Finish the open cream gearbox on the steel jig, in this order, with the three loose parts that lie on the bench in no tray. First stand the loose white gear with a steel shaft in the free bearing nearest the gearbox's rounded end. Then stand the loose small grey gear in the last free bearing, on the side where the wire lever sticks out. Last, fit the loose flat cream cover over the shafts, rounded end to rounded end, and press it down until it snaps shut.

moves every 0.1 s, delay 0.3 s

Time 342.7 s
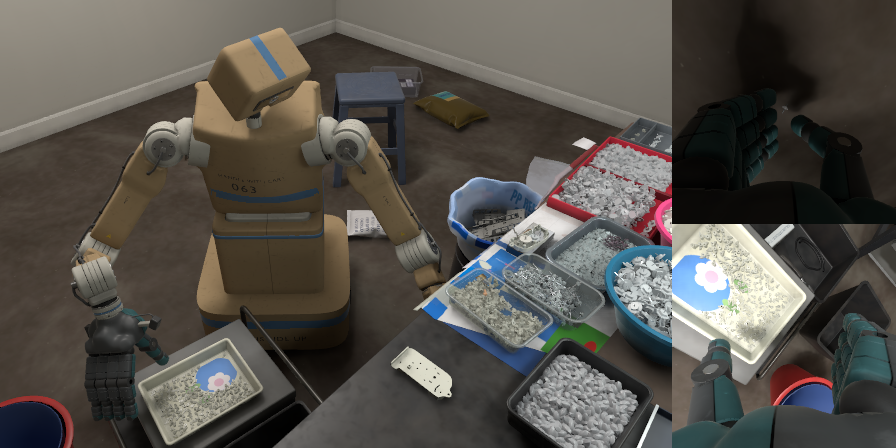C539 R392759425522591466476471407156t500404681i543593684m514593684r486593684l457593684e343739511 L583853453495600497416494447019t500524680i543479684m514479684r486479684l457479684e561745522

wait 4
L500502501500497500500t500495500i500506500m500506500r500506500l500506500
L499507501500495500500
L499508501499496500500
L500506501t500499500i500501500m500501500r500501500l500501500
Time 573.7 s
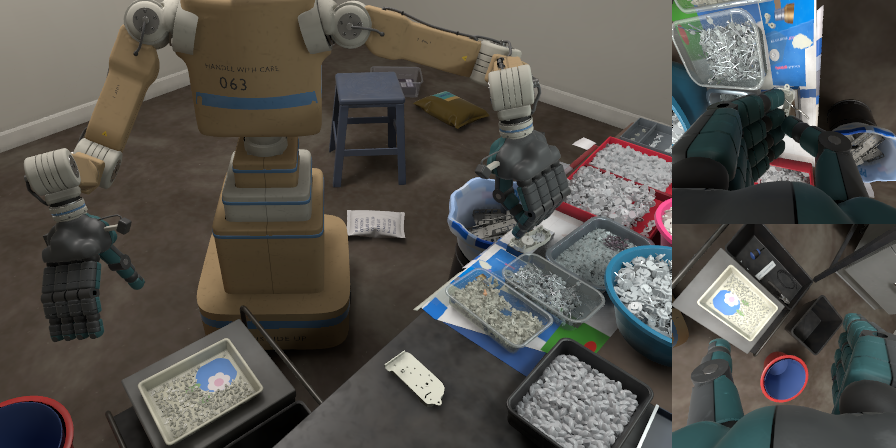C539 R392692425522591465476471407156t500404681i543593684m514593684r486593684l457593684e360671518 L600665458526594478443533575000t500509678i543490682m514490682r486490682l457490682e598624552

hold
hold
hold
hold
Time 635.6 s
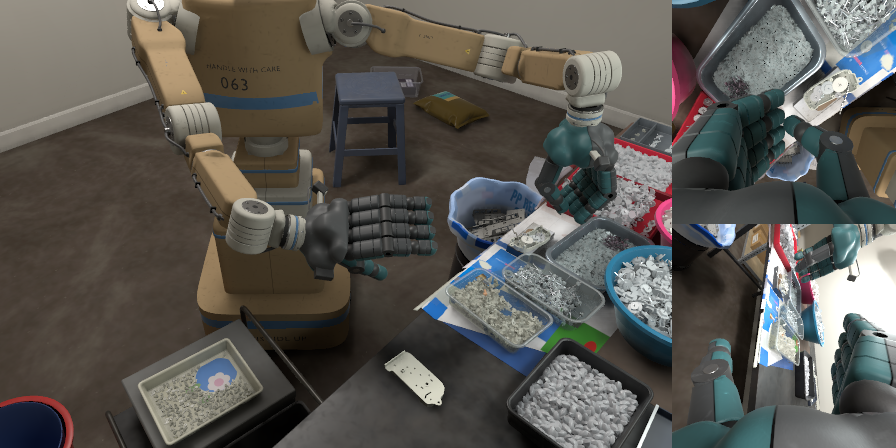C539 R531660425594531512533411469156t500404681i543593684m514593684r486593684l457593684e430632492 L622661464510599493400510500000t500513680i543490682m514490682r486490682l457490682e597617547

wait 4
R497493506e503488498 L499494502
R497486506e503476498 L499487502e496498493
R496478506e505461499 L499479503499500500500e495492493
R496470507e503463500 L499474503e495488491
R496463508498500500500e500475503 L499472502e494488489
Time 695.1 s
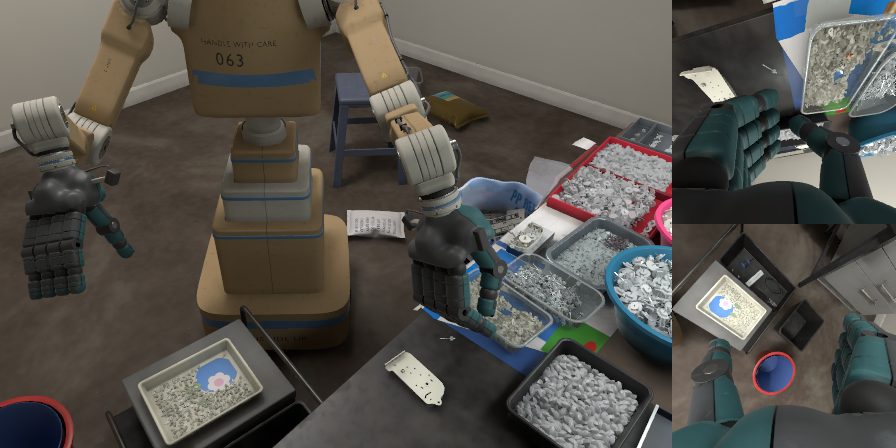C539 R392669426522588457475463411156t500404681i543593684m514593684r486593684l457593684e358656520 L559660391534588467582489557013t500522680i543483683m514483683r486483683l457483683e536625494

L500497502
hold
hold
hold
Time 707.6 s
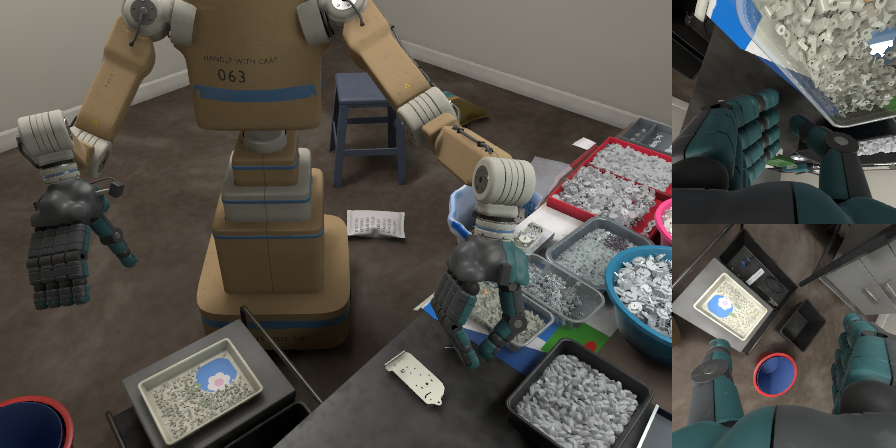C539 R392674426522588457475463411156t500404681i543593684m514593684r486593684l457593684e356663518 L561672385489588453599512499013t500521681i543482683m514482683r486482683l457482683e551629497

L505497503500491499500i500500501
L505498503500491499500i500500501
L505497502500492499500i500500501
L505497503500492500500i500500501
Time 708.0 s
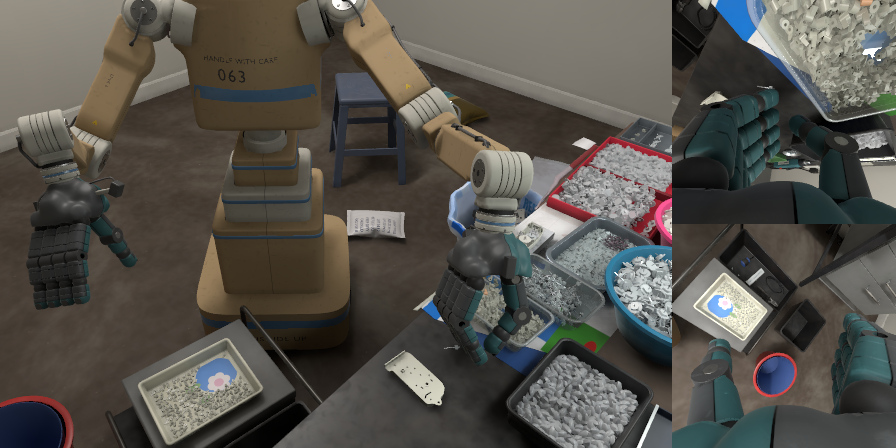C539 R392674426522588457475463411156t500404681i543593684m514593684r486593684l457593684e356663518 L563670385494588452599511508013t500521681i543482683m514482683r486482683l457482683e552629498

L504497503500493500500i500500501
L503497503500496499500i500500501
L500498502i500500501
Li500500501
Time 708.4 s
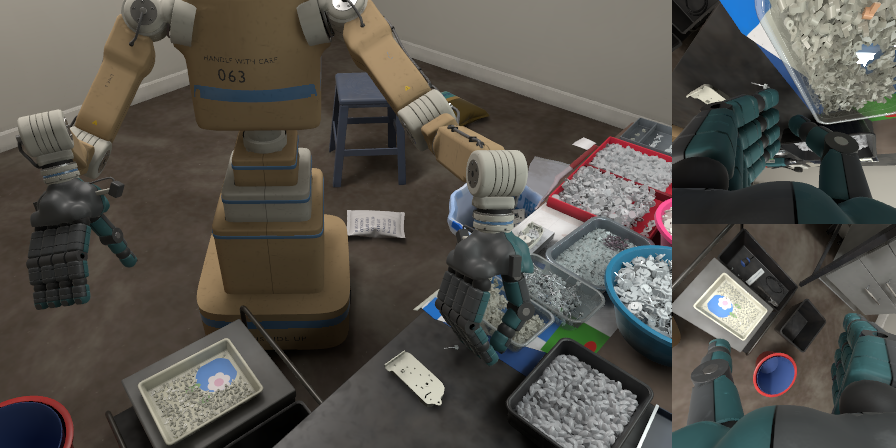C539 R392674426522588457475463411156t500404681i543593684m514593684r486593684l457593684e356663518 L565670386501588452597511521013t500521681i543482683m514482683r486482683l457482683e552631498

Li500500501
Li500500501
Li500500501
Li500500501
Li500500501
Li500500501
Li500500501
L499498502500503500500i500500501
L498499503500506500500i500500501
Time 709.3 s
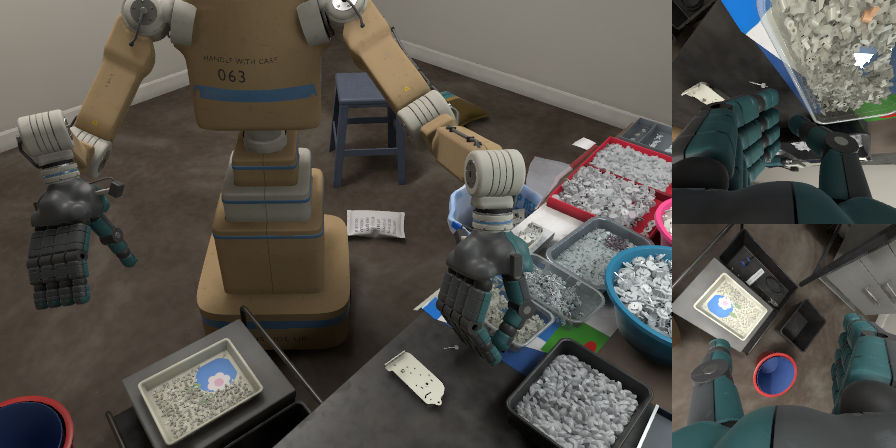C539 R392674426522588457475463411156t500404681i543593684m514593684r486593684l457593684e356663518 L566670386502588452597510523013t500521681i543482683m514482683r486482683l457482683e552631498

L497499503499508499500i500500501
L497500503500508499500i500500501
L498501502500506499500i500500501
L498503502500504500500i500500501
L498505502500502500500i500500501
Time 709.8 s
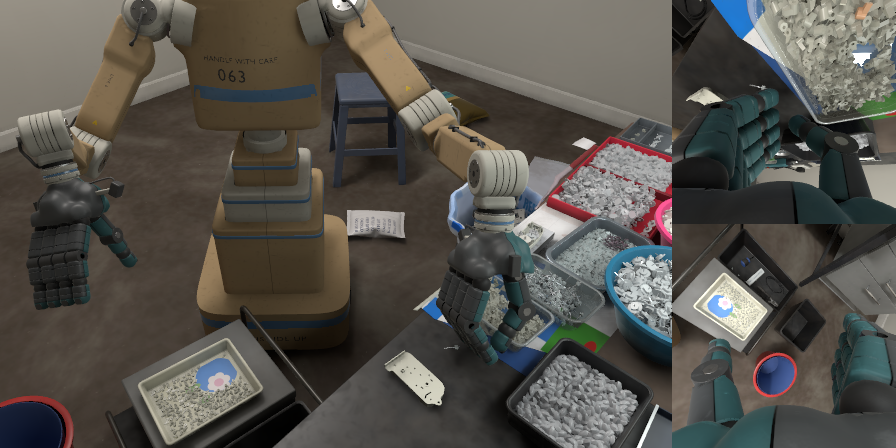C539 R392674426522588457475463411156t500404681i543593684m514593684r486593684l457593684e356663518 L565670386499588452598509515013t500521681i543482683m514482683r486482683l457482683e552631498

L499505502i500500501
L498502502i500500501
L498500501i500500501
L498500500i500500501
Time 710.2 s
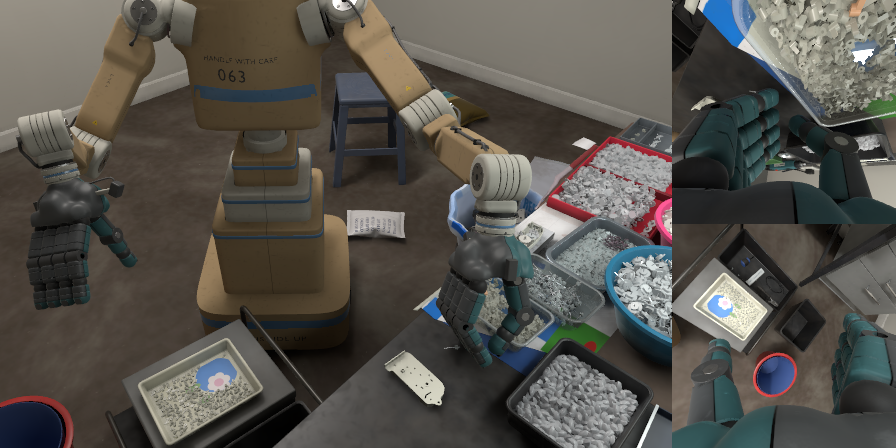C539 R392674426522588457475463411156t500404681i543593684m514593684r486593684l457593684e356663518 L565673386496588453599509509013t500521681i543482683m514482683r486482683l457482683e552631498

L497500500
L496500499
L496500499
L497500500
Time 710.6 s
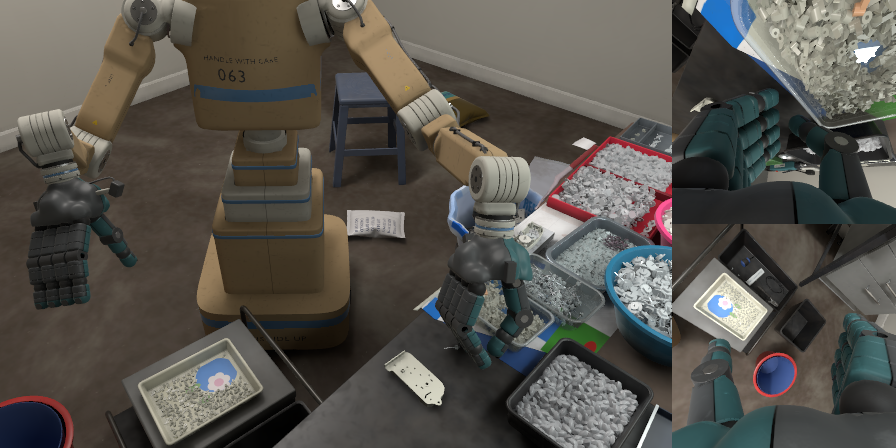C539 R392674426522588457475463411156t500404681i543593684m514593684r486593684l457593684e356663518 L564673386497588453599508508013t500521681i543482683m514482683r486482683l457482683e552631498

L497500500
hold
hold
hold
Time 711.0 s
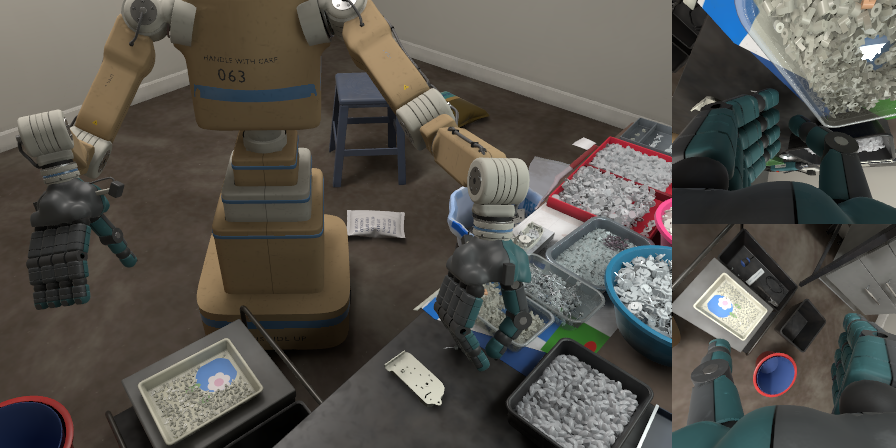C539 R392674426522588457475463411156t500404681i543593684m514593684r486593684l457593684e356663518 L564673385496588453599508508013t500521681i543483683m514483683r486483683l457483683e551630497

hold
hold
hold
Li500499501
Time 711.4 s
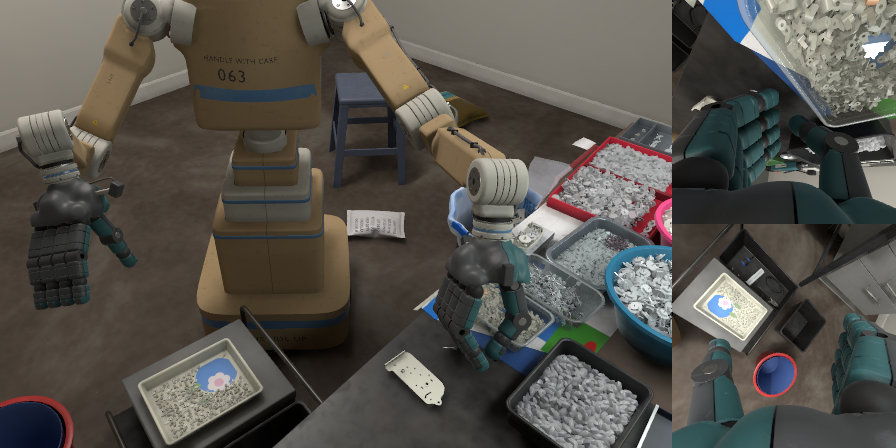C539 R392674426522588457475463411156t500404681i543593684m514593684r486593684l457593684e356663518 L563673384496588453599508508013t500521681i543483683m514483683r486483683l457483683e550630497

hold
hold
L499501501499498500500
L499501500499496500500
L498501500500495500500
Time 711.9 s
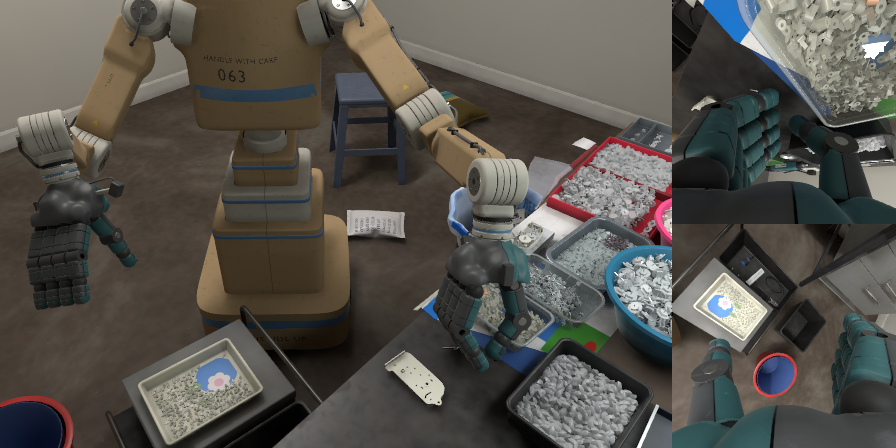C539 R392674426522588457475463411156t500404681i543593684m514593684r486593684l457593684e356663518 L563673384496588453599508508013t500521681i543483683m514483683r486483683l457483683e551630497

L498501500500495500500
L497501500499496500500
L497501501499496499500
L497501501500495499500
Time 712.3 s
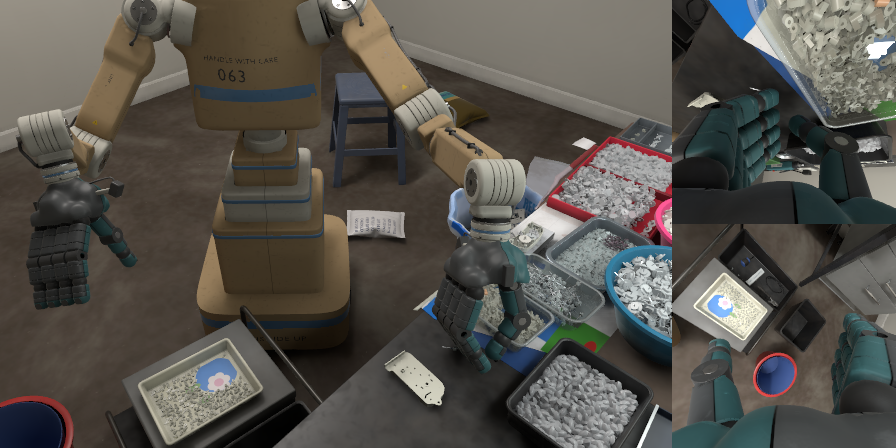C539 R392674426522588457475463411156t500404681i543593684m514593684r486593684l457593684e356663518 L563673384499588453599509514012t500521681i543483683m514483683r486483683l457483683e550630496

L497501501500495500500
L497501501499496500500i500498502
L497501501499496500500
hold
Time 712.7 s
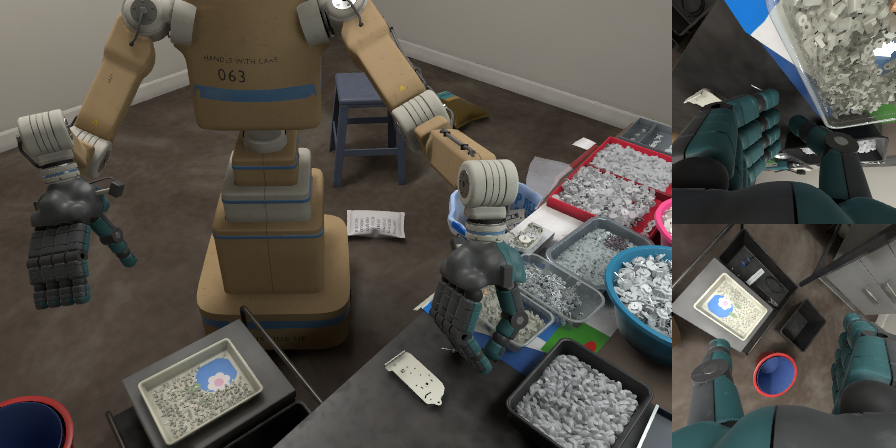C539 R392674426522588457475463411156t500404681i543593684m514593684r486593684l457593684e356663518 L563673383502588453598508520012t500521681i543483683m514483683r486483683l457483683e548630496

hold
hold
Li500497502
hold
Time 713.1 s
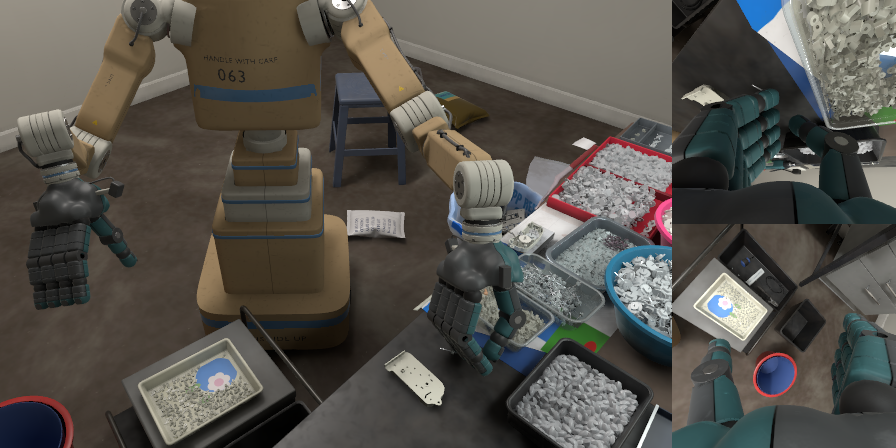C539 R392674426522588457475463411156t500404681i543593684m514593684r486593684l457593684e356663518 L562673383504588453597508524012t500521681i543483683m514483683r486483683l457483683e548631496

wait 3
L498501501499499500500
L498501501499498500500
L498501501500497500500
L497501501500497500500
L496501500499497500500i500496503
L496501500499497499500
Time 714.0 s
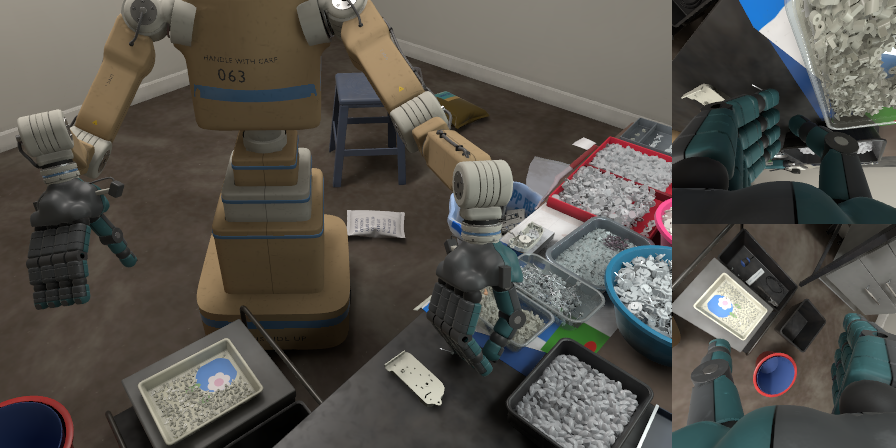C539 R392674426522588457475463411156t500404681i543593684m514593684r486593684l457593684e356663518 L562673383504588453597509525012t500521681i543483683m514483683r486483683l457483683e547631496

L497501501
L497501501500497500500
L500501501500496500500
L502501502499495500500
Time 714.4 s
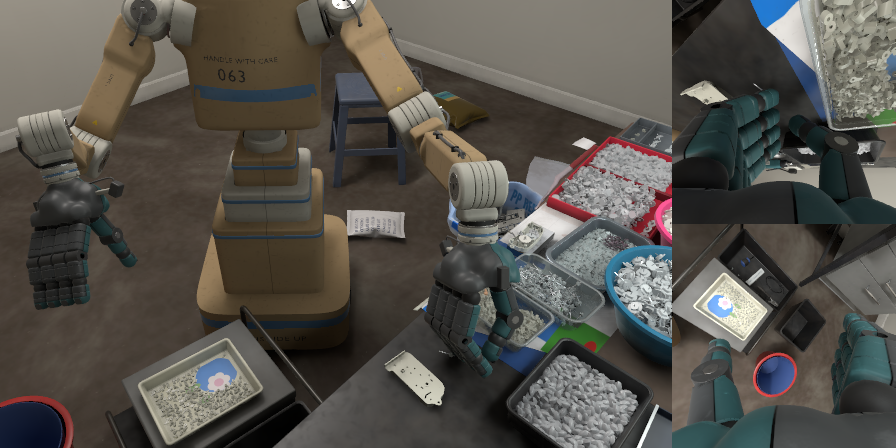C539 R392674426522588457475463411156t500404681i543593684m514593684r486593684l457593684e356663518 L561673382506588453596508528012t500521681i543483683m514483683r486483683l457483683e546631495

L505501502499494500500
L506501501499493499500
L504501499500493499500
L502501499500493499500
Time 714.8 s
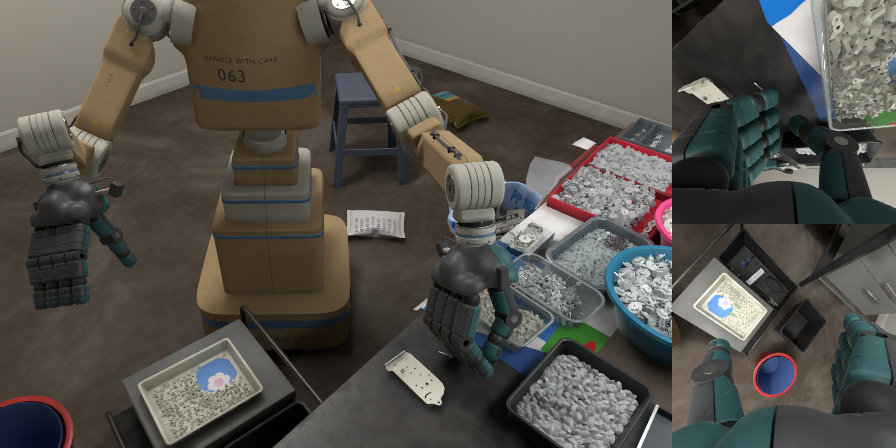C539 R392674426522588457475463411156t500404681i543593684m514593684r486593684l457593684e356663518 L562673382508588454594509533013t500521681i543482683m514482683r486482683l457482683e545630495

L501501499499493499500
L500501499499493499500
L499501499499494499500
L498501500499496499500
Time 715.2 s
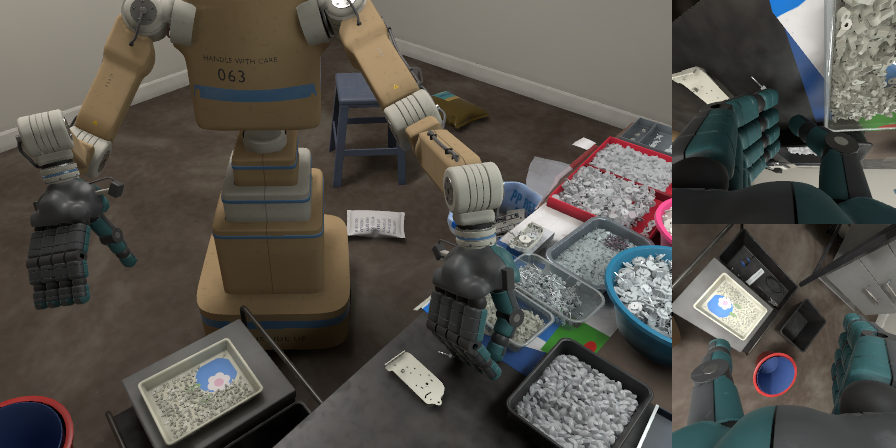C539 R392674426522588457475463411156t500404681i543593684m514593684r486593684l457593684e356663518 L563673381513588455590509542013t500521681i543482684m514482684r486482684l457482684e544628493

hold
L499501502500499500500
hold
hold
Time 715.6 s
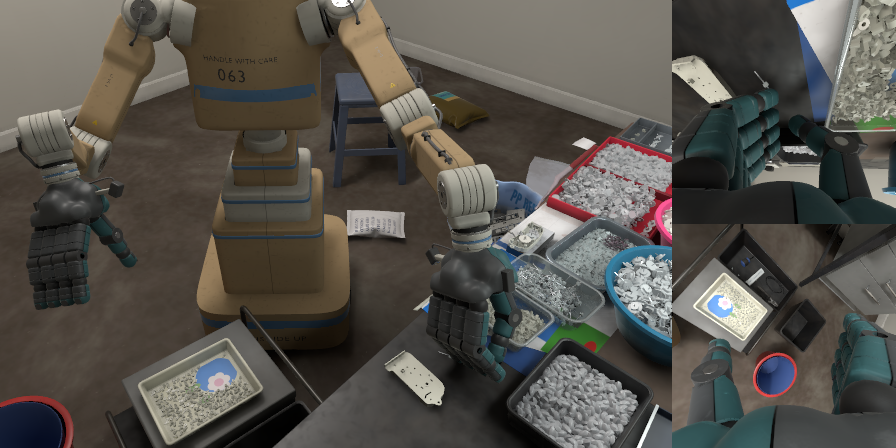C539 R392674426522588457475463411156t500404681i543593684m514593684r486593684l457593684e356663518 L563673380517588456587508549013t500521681i543482684m514482684r486482684l457482684e542627492

hold
hold
hold
hold
hold
